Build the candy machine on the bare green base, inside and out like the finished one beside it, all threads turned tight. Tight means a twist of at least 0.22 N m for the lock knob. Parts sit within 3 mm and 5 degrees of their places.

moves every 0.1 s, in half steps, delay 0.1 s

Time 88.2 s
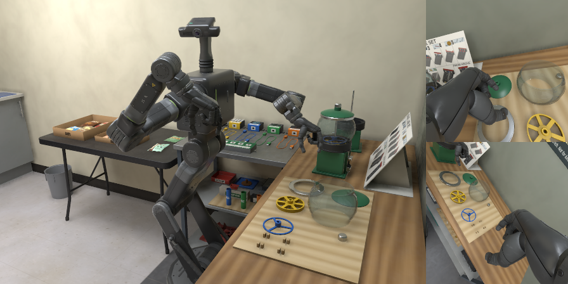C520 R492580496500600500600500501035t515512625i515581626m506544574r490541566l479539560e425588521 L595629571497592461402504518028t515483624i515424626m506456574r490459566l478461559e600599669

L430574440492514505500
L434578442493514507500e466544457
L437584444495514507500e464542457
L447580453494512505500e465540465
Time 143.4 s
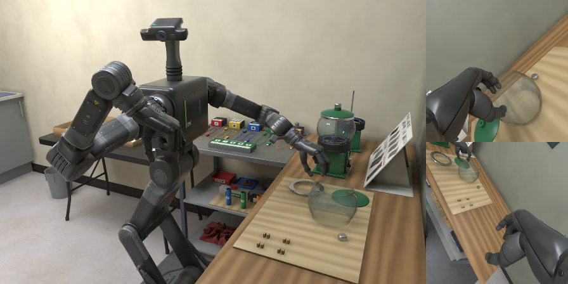C520 R467580446500600500600500505035t515512625i515581626m506544574r490541566l479539560e399588468 L593638540526593476432536564033t515476624i524427625m506429625r490460566l479461560e563612647

Lt500501500m501500500
Lt501493499i499502499m500504499r500500499l500500499
Lt500498500i500503500m500501500r500501500l500499500
L500512502t501494499i500504500m500503500r500500499l500500499
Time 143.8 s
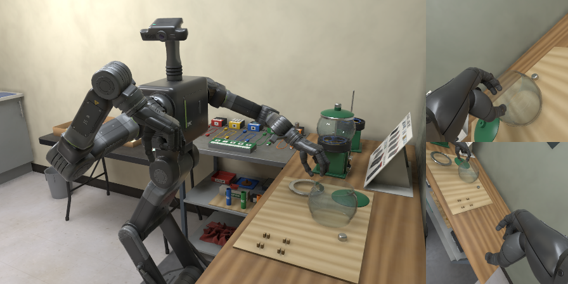C520 R467580446500600500600500505035t515512625i515581626m506544574r490541566l479539560e399588468 L593638540526593476432536564027t515474624i523431625m506432625r490460566l479461559e563612647

L500536502t501485496i499508498m500507498r500500498l500500498
L500546502t500501500i500499500m500500501r500500501l500500501e492516501
L500538502i500498501m500498501r500500501l500500501
L500522504
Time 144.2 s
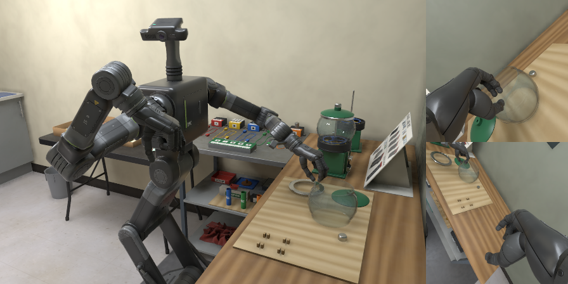C520 R467580446500600500600500505035t515512625i515581626m506544574r490541566l479539560e399588468 L593644540526593476432536564017t516467623i523435625m506436625r490460565l479461559e562614647

L500514502
L500508502
L500504502
L500502502
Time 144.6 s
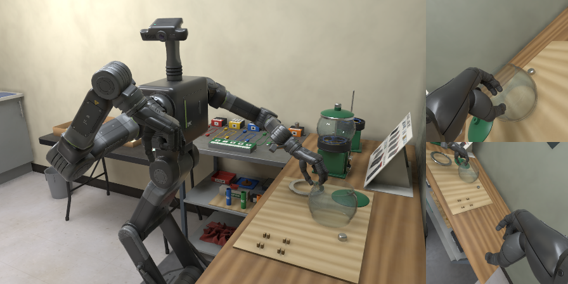C520 R467580446500600500600500505035t515512625i515581626m506544574r490541566l479539560e399588468 L593647540526593476432536564026t515474624i524433626m506433626r490460566l478461559e561615647

hold
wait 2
Lt500496501i500507500m500505500
hold
Lt500495500i500507499m500506499
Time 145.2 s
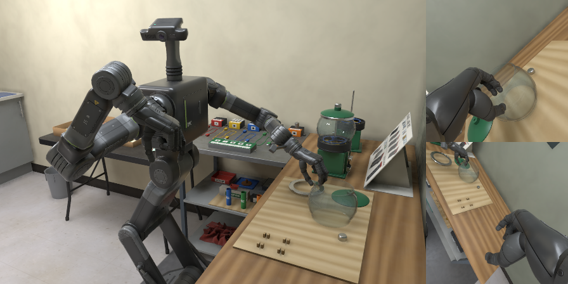C520 R467580446500600500600500505035t515512625i515581626m506544574r490541566l479539560e399588468 L593647540526593476432536564022t515472625i524436626m506435626r490460566l478461559e561615647

Lt500494500i500507500m500506500
Lt500494500i500506500m500505500
Lt500495500i500506500m500505500
Lt500494500m500505500
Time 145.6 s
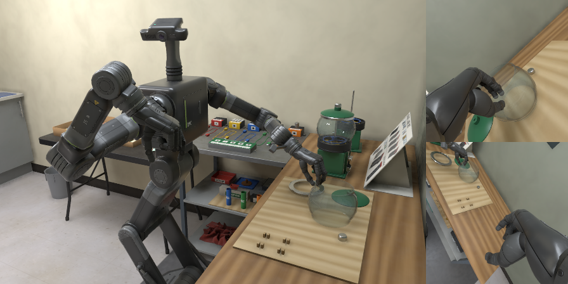C520 R467580446500600500600500505035t515512625i515581626m506544574r490541566l479539560e399588468 L593647540526593476432536564008t515465625i524444626m506442625r490460566l478461559e561615647

Lt500494500i500501499m500505500
Lt500498499i500503499m500501500
Lt501483493i498511496m499507496r500500499l501500499
Lt504469484i495519492m499515491r500500497l501500497
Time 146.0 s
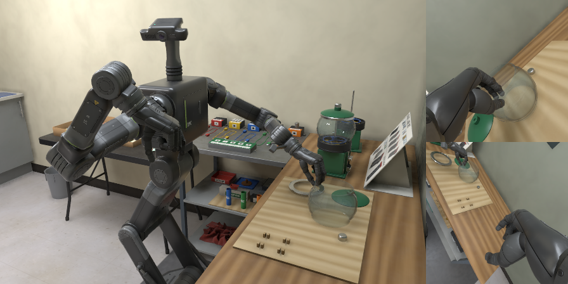C520 R467580446500600500600500505035t515512625i515581626m506544574r490541566l479539560e399588468 L593647540526593476432536564004t515463625i524445626m506445626r490460566l478461559e561615647

Lt506460476i494523488m498520487
Lt505462478r500500497
L500498502t506463478i496523488m495519488r500500497l501500498
Li495522489m497520487l501500498
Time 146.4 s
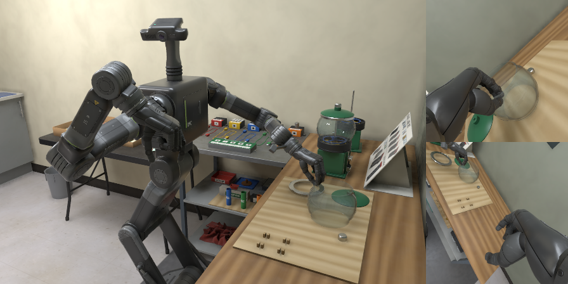C520 R467580446500600500600500505035t515512625i515581626m506544574r490541566l479539560e399588468 L593647540526594476432535564000t514459623i523447625m508446625r490460562l479461557e561615647

Li495522489r500500497l500500498
Lr500500497l500500498
hold
L500492502t508463479m499521487r500499498l500499498
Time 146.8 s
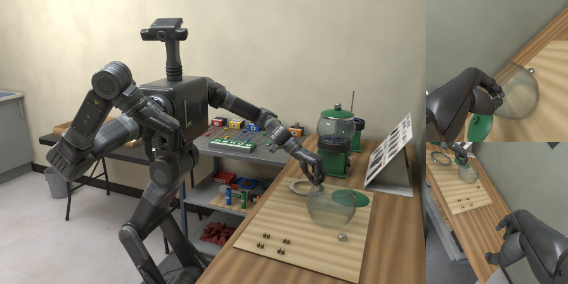C520 R467580446500600500600500505035t515512625i515581626m506544574r490541566l479539560e399588468 L593647540526593476432535564000t514459623i524448625m506446625r490460559l479461554e561615647

L500484502
L500472502
L500460504r500499499l500499499
L503440508
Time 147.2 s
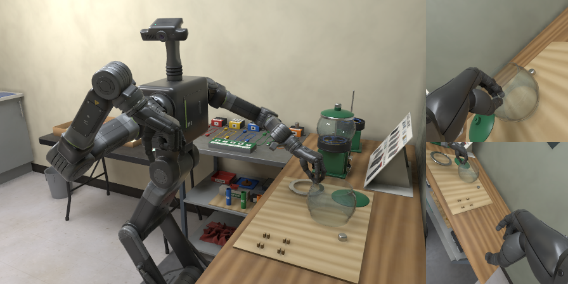C520 R467580446500600500600500505035t515512625i515581626m506544574r490541566l479539560e399588468 L593644540526594476432535564000t514459623i524448625m506446625r490459558l479460552e562614647

L505424514498498498500
L510410521498494498500t509463478m498521486r499499499l500499499e519456508
L513406529498492500500
L518406539498490500500
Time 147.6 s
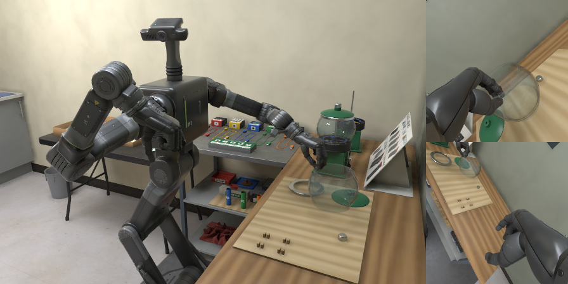C520 R467580446500600500600500505035t515512625i515581626m506544574r490541566l479539560e399588468 L594630543527593476430536562000t514459623i524448625m507445625r490458557l478458551e564609648

L520408542500488500500
L525410548500486498500
L525414552500486498500m497522485r500499499
L527418556498486498500e507454528
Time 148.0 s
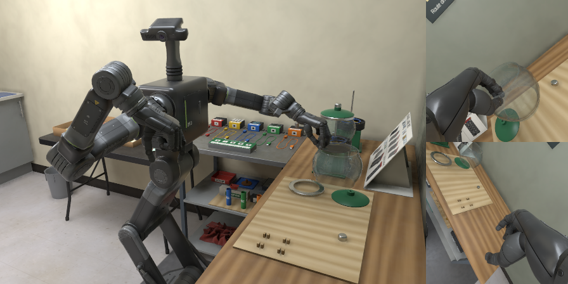C520 R467580446500600500600500505035t515512625i515581626m506544574r490541566l479539560e399588468 L599612551529593478425536556000t514459623i524448625m507446625r490458556l478458551e567600651

L530420560498486500500
L530420562498484500500
L530422564500484498500
L532426563500482498500
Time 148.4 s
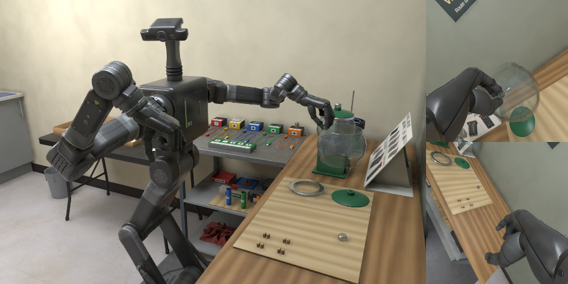C520 R467580446500600500600500505035t515512625i515581626m506544574r490541566l479539560e399588468 L605597562531593481420536548000t514459623i524448625m506446625r490457556l478458551e568591657

L534426565500482498500
L534428567500482498500t510463478
L535428569500482498500
L532430567500482498500
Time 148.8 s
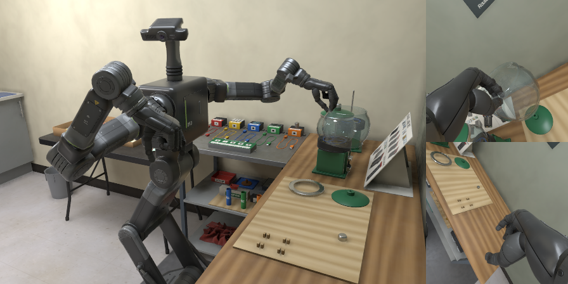C520 R467580446500600500600500505035t515512625i515581626m506544574r490541566l479539560e399588468 L611583575534593485415537538000t514459623i524448625m506446625r490457556l478458551e568585662

L532428567500482498500e496460518
L532428567500482498500
L535428569498482498500
L535432569498480498500
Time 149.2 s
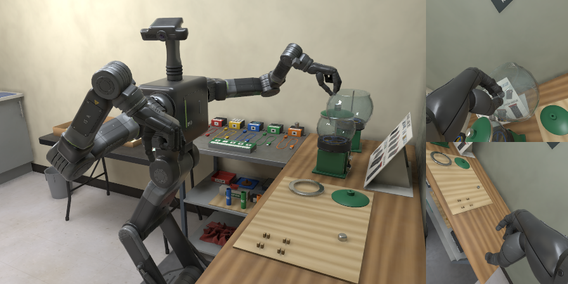C520 R467580446500600500600500505035t515512625i515581626m506544574r490541566l479539560e399588468 L618570588536593489411537528000t514459623i524448625m506446625r490457556l478458551e567578665

L535434571500480498500
L537436573500480498500
L537440575500480498500
L537446577500480498500
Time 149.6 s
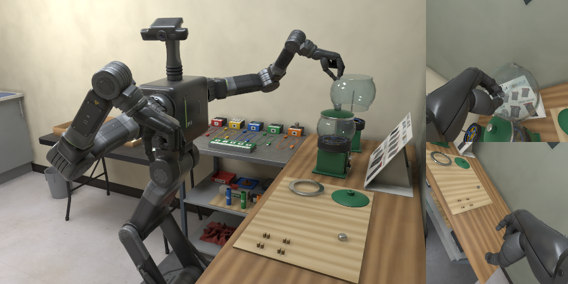C520 R467580446500600500600500505035t515512625i515581626m506544574r490541566l479539560e399588468 L626557601537593494409538515000t514459623i524448625m506446625r490457556l478458551e566572667

L539448579500478498500
L542452582500478498500e491474513
L542458584500476498500e493472509
L544466586500476498500t510464479m498523484e493478509
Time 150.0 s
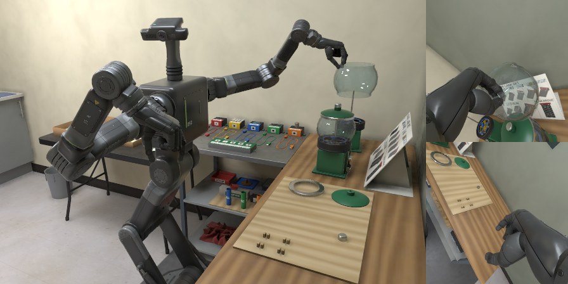C520 R467580446500600500600500505035t515512625i515581626m506544574r490541566l479539560e399588468 L634548617538593499407538502000t514459623i524448625m506446625r490457556l478458551e565567669

L544472584500476496500e495482507
L544478586502476496500e493486511
L544484588502476496500
L547492590502476498500
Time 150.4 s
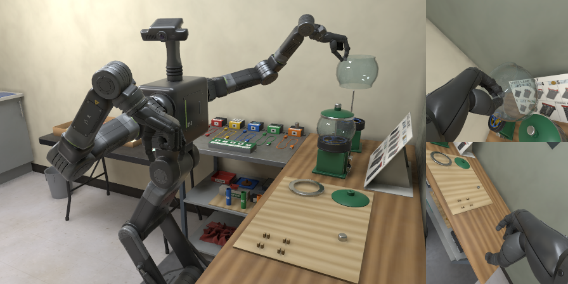C520 R467580447500600500600500505035t515512625i515581626m506544574r490541566l479539560e399588468 L643543634538592506409539487000t515459623i524448625m506446625r490457556l478458551e564563670

L544500586500476498500
L537502571500480498500
L525504552500486498500
L513502529502492498500
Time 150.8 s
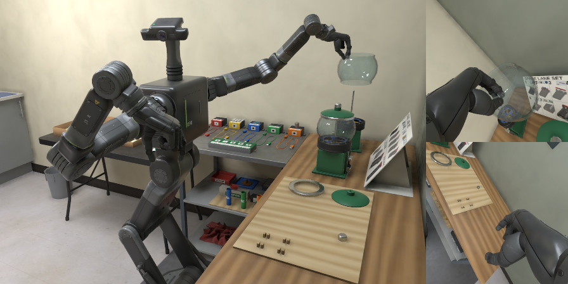C520 R467580447500600500600500505035t515512625i515581626m506544574r490541566l479539560e399588468 L651543649537592511412538474000t515459623i524448625m506446625r490457556l478458551e564561671

hold
hold
hold
L500498500500500498500
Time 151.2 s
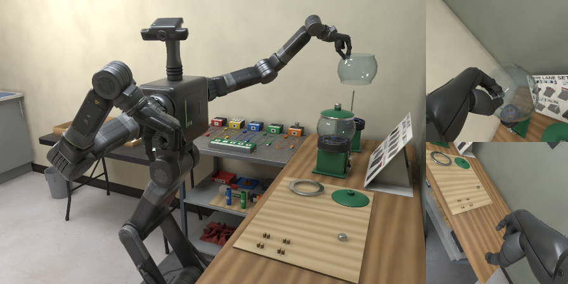C520 R467580447500600500600500505035t515512625i515581626m506544574r490541566l479539560e399588468 L652544652537592512412539472000t515459623i524448625m506446625r490457556l478458551e564561671

hold
B501506501
L498496502 B502518502
B503531503
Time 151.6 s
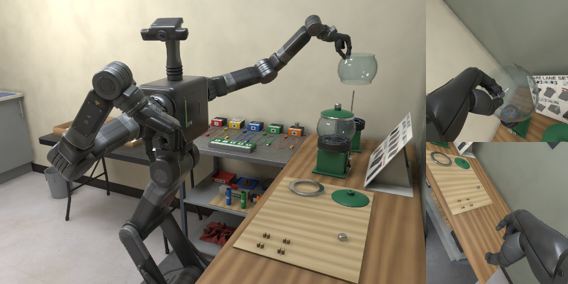C520 R468580447500600501600500505035t515512625i515581626m506544574r490541566l479539560e400588469 L652543652537592513413539472000t515459623i524448625m506446625r490457556l478458551e564562672

L508504517 B504542505
B505551507
B506556507
B506559507
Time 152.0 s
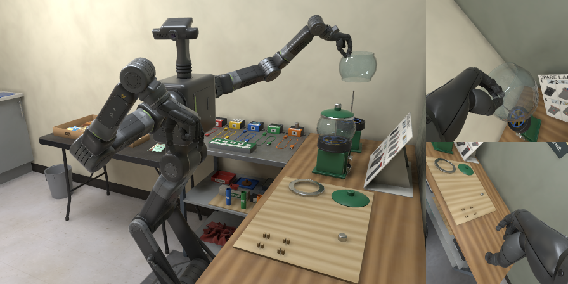C520 R481580465500600500600500507035t515512625i515581626m506544574r490541566l479539560e410588482 L662544673537592513413539470000t515459623i524448625m506446625r490457556l478458551e571562688

B506559507
B506557507
B505550506
B504541505
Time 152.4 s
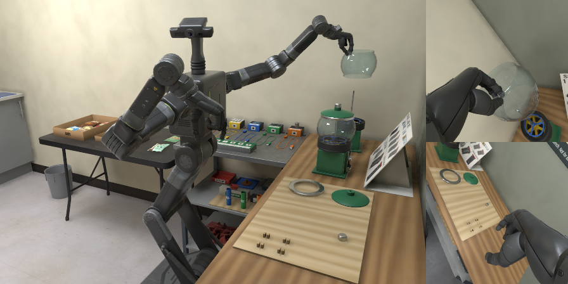C520 R496580486500600500600500509035t515512625i515581626m506544574r490541566l479539560e425588503 L673544698537592513414539468000t515459623i524448625m506446625r490457556l478458551e583561711

B503530503
B502518502
hold
Lt511464479m498523483
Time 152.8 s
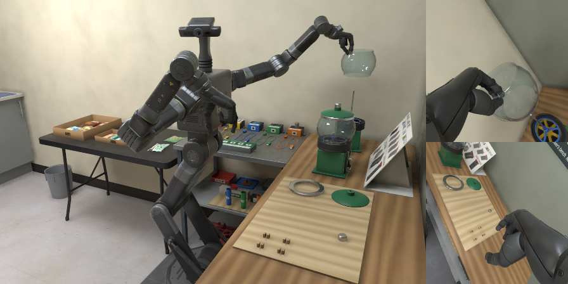C520 R504579497500600500599500510035t515512625i515581626m506544574r490541566l479539560e434588514 L679545711536592513414539467000t515459623i524448625m506446625r490457556l478458551e588561724

hold
hold
hold
hold
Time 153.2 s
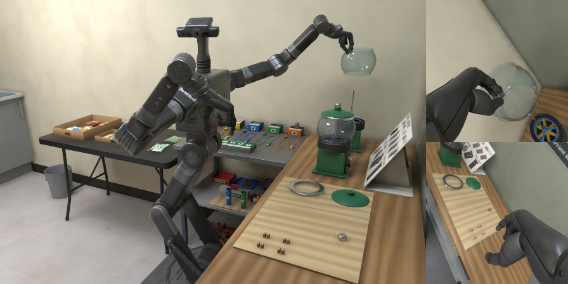C520 R502580495500600501600500510035t515512625i515581626m506544574r490541566l479539560e434588514 L677543708537592514414539468000t515460623i524448625m506446625r490457556l478458551e588561724

hold
hold
hold
L496508498
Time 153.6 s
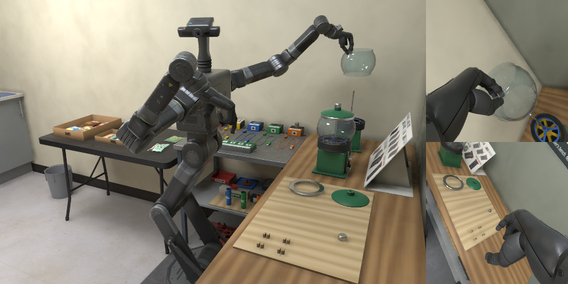C520 R503580496500600500600500510035t515512625i515581626m506544574r490541566l479539560e434588514 L678544710537592514414539467000t516460623i524448626m506447625r490457556l478458551e588562725

L496524500
L498548504
L498566502
L498582502
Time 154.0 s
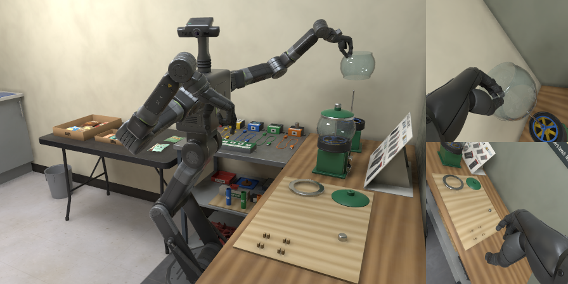C520 R503580496500600500600500510035t515512625i515581626m506544574r490541566l479539560e434588514 L678551709537592514414539468000t516460623i524448626m506447625r490457556l478458551e588565727

L498588502
L498590500
L498592500e475536536
L498594500
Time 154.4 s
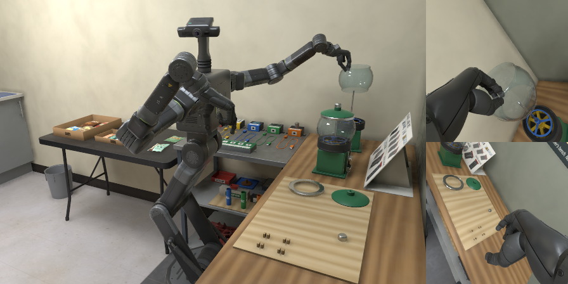C520 R503580496500600500600500510035t515512625i515581626m506544574r490541566l479539560e434588514 L677568709537592514414539468000t516460624i524447626m506447625r490457556l478458551e584574734

L498594502
L498594502
L500590500
L500580500
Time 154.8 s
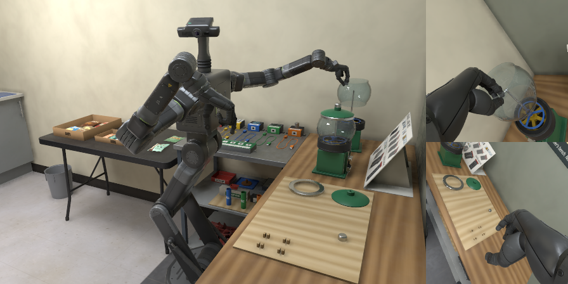C520 R503580496500600500600500510035t515512625i515581626m506544574r490541566l479539560e434588514 L677588710537592514414539468000t516460624i524447626m506447625r490457556l478458551e580581740

L500570500t509464480
L498552500
L498534502
L498520500
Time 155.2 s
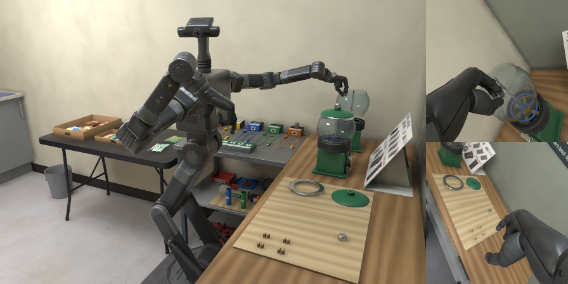C520 R503580496500600500600500510035t515512625i515581626m506544574r490541566l479539560e434588514 L677601710537592514414539468000t516460624i524448626m506447625r490457556l478458551e577585742

L500512500
hold
hold
hold
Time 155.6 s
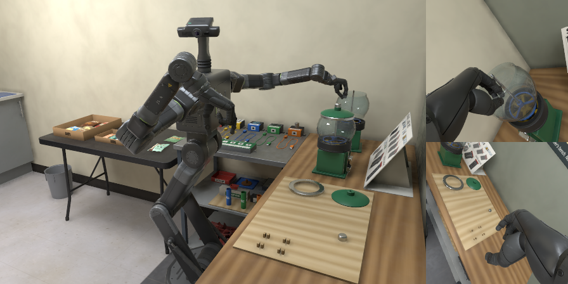C520 R503580496500600500600500510035t515512625i515581626m506544574r490541566l479539560e434588514 L677603710537592514414539468000t516460624i524448626m506447625r490457556l478458551e577586742

hold
hold
L498496500
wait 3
L502506502498500504500
L503512506495500507500
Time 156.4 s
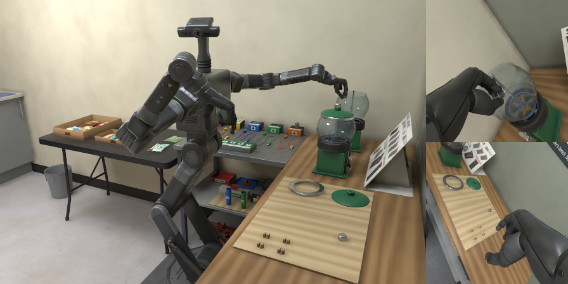C520 R503580496500600500600500510035t515512625i515581626m506544574r490541566l479539560e434588514 L677603710537592514414539468000t516460624i524448626m506447625r490457556l478458551e577586743

L503514506495500507500
L500512504
L500512502
L500512500
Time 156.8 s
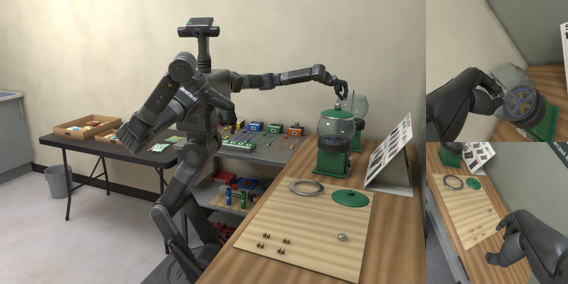C520 R503580496500600500600500510035t515512625i515581626m506544574r490541566l479539560e434588514 L677606710533594511412534467000t516460624i524448626m506447624r490457556l478458551e577586742

L500512500
L498512500
L498510500
L500506502
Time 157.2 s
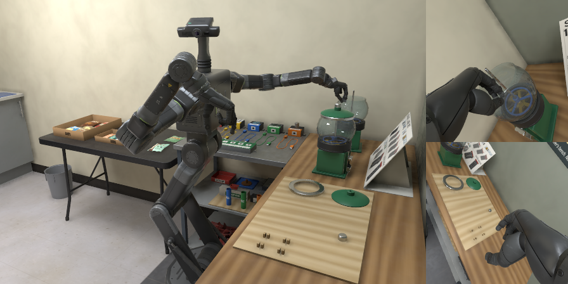C520 R503580496500600500600500510035t515512625i515581626m506544574r490541566l479539560e434588514 L678609710533594511412534467000t516460624i524448626m506447624r490457556l478458551e577587742

L502502500500500500500
L502500500
L502500500498500502500
hold
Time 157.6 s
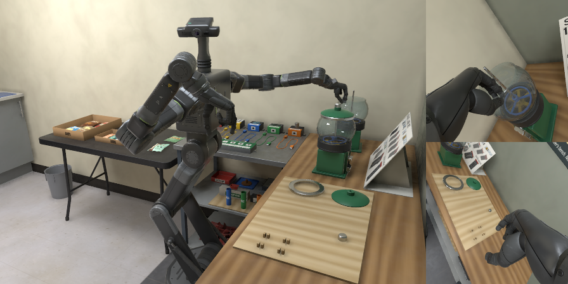C520 R503580496500600500600500510035t515512625i515581626m506544574r490541566l479539560e434588514 L678610710532594511412534467000t516460624i524448626m506447624r490457556l478458551e577588742

L500500502500500500500
hold
hold
L500494500
L500490500
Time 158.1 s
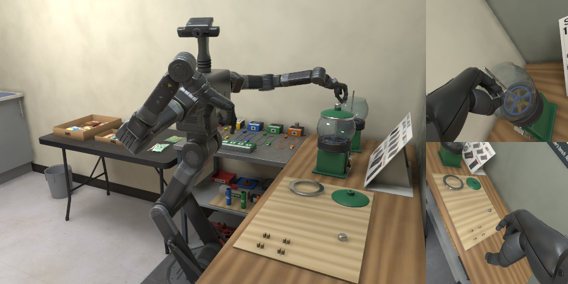C520 R503580496500600500600500510035t515512625i515581626m506544574r490541566l479539560e434588514 L678610710532594511412533466000t516460624i524448626m506447624r490457556l478458551e577588742

L500486500
L498486498e500490502
hold
L496494498t509465480i494523488
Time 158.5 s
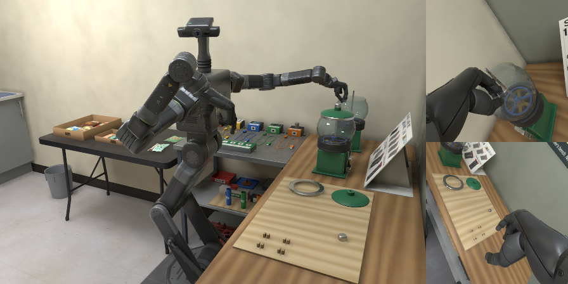C520 R503580496500600500600500510035t515512625i515581626m506544574r490541566l479539560e434588514 L678608710531594511412533466000t516460624i524448626m506447624r490457556l478458551e577587742

L498502500
L498506500
L500508500
L500506500
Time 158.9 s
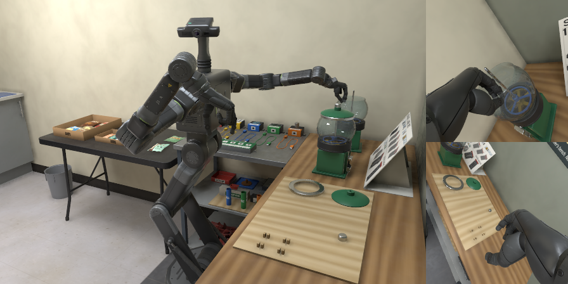C520 R503580496500600500600500510035t515512625i515581626m506544574r490541566l479539560e434588514 L677609710532594511412533466000t516460624i523447626m506447624r490457556l478458551e577586742

L500504500
hold
hold
L500500500500500500500t504481492i497512495m499512493
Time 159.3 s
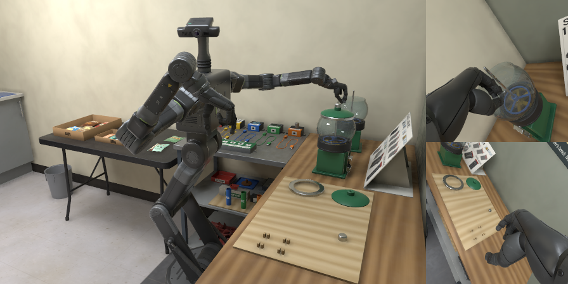C520 R503580496500600500600500510035t515512625i515581626m506544574r490541566l479539560e434588514 L677610710532594511412533466000t516460624i523447626m506447624r490457556l478458551e577587743

Lt500501500i500501500m500501500
Li500499500m500499500
Lt501501500i500499500m500499500
Lt501501500i500499499m500498499
Lt501503500i500498499m500499499
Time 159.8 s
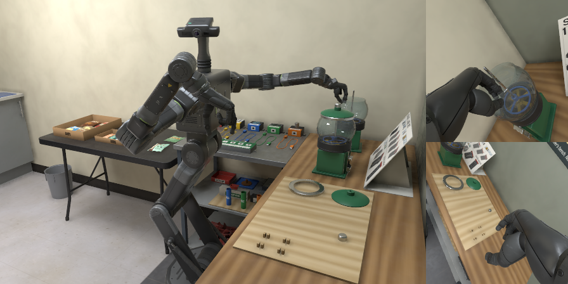C520 R503580496500600500600500510035t515512625i515581626m506544574r490541566l479539560e434588514 L677610710532594510412533466002t515462624i523445626m507444626r490457556l478458551e577587743

Lt501509500i500488500m500492499r500501504l500501503
Lt500514500i501485499m499487500r500501503
Lt500510500i500490499m500489500r500502507l501502506
Lt499504501i500497500m500496501r500501504l500501503
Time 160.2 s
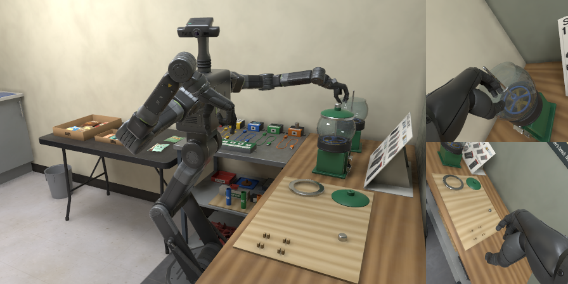C520 R503580496500600500600500510035t515512625i515581626m506544574r490541566l479539560e434588514 L677610710532594511412533466019t516470624i523435626m506437624r490458558l478459553e577587743

L500500502l500500503
Lr500500502l500500502
Li500501500r500500502
Lr500500502
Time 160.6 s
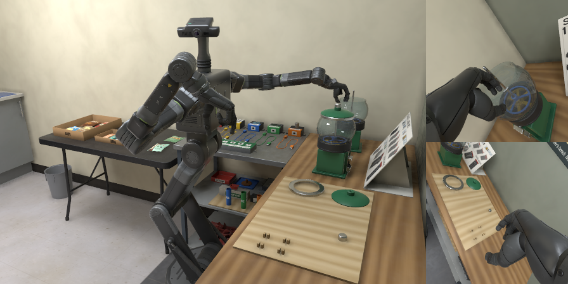C520 R503580496500600500600500510035t515512625i515581626m506544574r490541566l479539560e434588514 L677610710532594511412533466027t515474625i523432626m506433625r490459563l478460557e577587743

L500498500r500500502l501500501
L500496500
L500494500
L498490500r500500501l500501501
L496486498
